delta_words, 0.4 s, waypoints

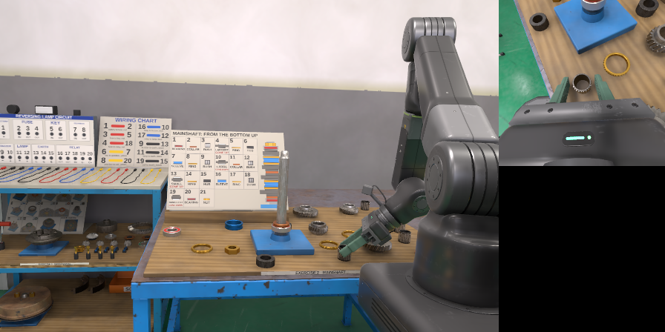R 269 360 920, -69 70 20, 28 1 96, 49. Base. Camera 403, 1 16 99, 100 -3 0

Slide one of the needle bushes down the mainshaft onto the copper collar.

R up 7 close 26 B500500500
